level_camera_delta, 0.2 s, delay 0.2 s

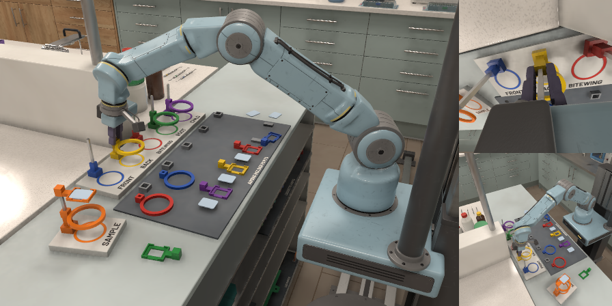R -319 553 1001, -18 98 6, 41 1 91, 16. Camera 1529, -1 51 86, 100 2 0

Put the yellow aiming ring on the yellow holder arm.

R500500500500500500511
